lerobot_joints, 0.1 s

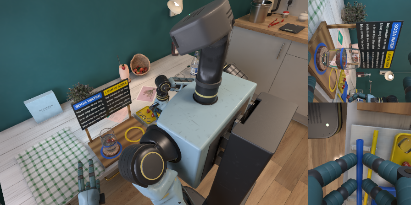R joints 28 45 -46 126 -126 102 -120, 358 -158 85, 1 6 -100, 100 0 1, 3, tips 19 -9 131, 19 10 131, -19 9 131, -19 -10 130. L joints -42 -10 46 128 109 -72 90, 312 309 166, 86 -51 -7, 3 -8 100, 112, tips 19 66 131, 19 -66 131, -19 -66 131, -19 66 131. Torso joints 709. Base. Camera -126 384 823, 53 -54 -65, -73 -68 -4
{"right_j1.pos": 27.6, "right_j2.pos": 45.2, "right_j3.pos": -46.2, "right_j4.pos": 126.3, "right_j5.pos": -125.9, "right_j6.pos": 102.0, "right_j7.pos": -120.4, "right_grip.pos": 3, "right_thumb_x.pos": 18.5, "right_thumb_y.pos": -9.3, "right_thumb_z.pos": 130.6, "right_index_x.pos": 18.6, "right_index_y.pos": 10.0, "right_index_z.pos": 130.9, "right_middle_x.pos": -18.6, "right_middle_y.pos": 9.3, "right_middle_z.pos": 131.0, "right_ring_x.pos": -18.6, "right_ring_y.pos": -10.1, "right_ring_z.pos": 130.4, "left_j1.pos": -42.0, "left_j2.pos": -9.7, "left_j3.pos": 46.3, "left_j4.pos": 128.4, "left_j5.pos": 108.9, "left_j6.pos": -72.3, "left_j7.pos": 89.6, "left_grip.pos": 100, "left_thumb_x.pos": 18.6, "left_thumb_y.pos": 66.1, "left_thumb_z.pos": 131.1, "left_index_x.pos": 18.6, "left_index_y.pos": -66.1, "left_index_z.pos": 131.0, "left_middle_x.pos": -18.6, "left_middle_y.pos": -66.1, "left_middle_z.pos": 131.0, "left_ring_x.pos": -18.6, "left_ring_y.pos": 66.1, "left_ring_z.pos": 131.0, "t1.pos": 708.8, "forward.pos": 0.0, "left.pos": 0.0, "turn_left.pos": 0.0}

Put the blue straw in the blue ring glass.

{"right_j1.pos": 29.0, "right_j2.pos": 41.7, "right_j3.pos": -40.0, "right_j4.pos": 126.8, "right_j5.pos": -117.1, "right_j6.pos": 97.2, "right_j7.pos": -118.7, "right_grip.pos": 0, "right_thumb_x.pos": 18.5, "right_thumb_y.pos": -4.3, "right_thumb_z.pos": 128.6, "right_index_x.pos": 18.6, "right_index_y.pos": 0.3, "right_index_z.pos": 126.7, "right_middle_x.pos": -18.6, "right_middle_y.pos": 0.3, "right_middle_z.pos": 127.0, "right_ring_x.pos": -18.6, "right_ring_y.pos": -1.6, "right_ring_z.pos": 126.7, "left_j1.pos": -42.0, "left_j2.pos": -9.7, "left_j3.pos": 46.3, "left_j4.pos": 128.4, "left_j5.pos": 108.9, "left_j6.pos": -72.3, "left_j7.pos": 89.5, "left_grip.pos": 100, "left_thumb_x.pos": 18.6, "left_thumb_y.pos": 66.1, "left_thumb_z.pos": 131.1, "left_index_x.pos": 18.6, "left_index_y.pos": -66.1, "left_index_z.pos": 131.0, "left_middle_x.pos": -18.6, "left_middle_y.pos": -66.1, "left_middle_z.pos": 131.0, "left_ring_x.pos": -18.6, "left_ring_y.pos": 66.1, "left_ring_z.pos": 131.0, "t1.pos": 709.2, "forward.pos": -0.2, "left.pos": -0.2, "turn_left.pos": 0.0}
